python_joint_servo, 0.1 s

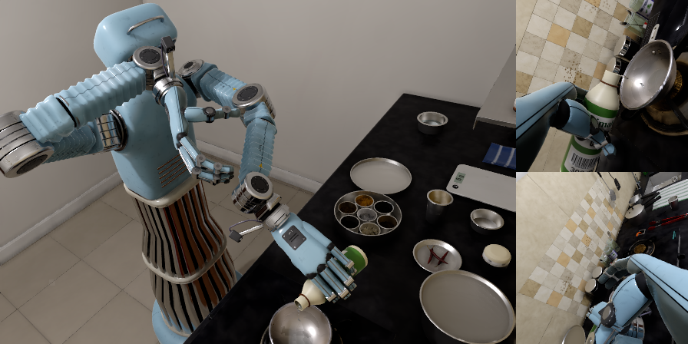R joints 115 78 -66 134 -112 99 5, 498 -154 1342, 79 56 -26, 45 -80 -39, 108, tips 16 23 126, 25 155 127, 7 155 127, -11 156 122, -28 156 103. L joints 102 8 -90 51 51 -59 47, 701 -141 1045, 19 41 -89, -92 39 -2, 40, tips 16 -62 128, 25 -116 128, 7 -121 128, -11 -126 123, -28 -120 106. Torso joints 423. Camera 935 -594 1730, -52 61 -60, 80 59 -10
right.servo_j([2.013, 1.366, -1.160, 2.333, -1.948, 1.732, 0.086])
right.gripper.move(0.108)
right.move_thumb(0.016, 0.023, 0.126)
right.move_index(0.025, 0.155, 0.127)
right.move_middle(0.007, 0.155, 0.127)
right.move_ring(-0.011, 0.156, 0.122)
right.move_little(-0.028, 0.156, 0.103)
left.servo_j([1.777, 0.144, -1.578, 0.890, 0.886, -1.028, 0.823])
left.gripper.move(0.040)
left.move_thumb(0.016, -0.062, 0.128)
left.move_index(0.025, -0.116, 0.128)
left.move_middle(0.007, -0.121, 0.128)
left.move_ring(-0.011, -0.126, 0.123)
left.move_little(-0.028, -0.120, 0.106)
torso.move(0.423)

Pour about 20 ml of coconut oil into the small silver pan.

left.servo_j([1.777, 0.142, -1.577, 0.884, 0.887, -1.027, 0.819])
left.gripper.move(0.025)
left.move_thumb(0.017, -0.086, 0.123)
left.move_index(0.023, -0.094, 0.124)
left.move_middle(0.007, -0.105, 0.125)
left.move_ring(-0.011, -0.121, 0.122)
left.move_little(-0.028, -0.118, 0.106)
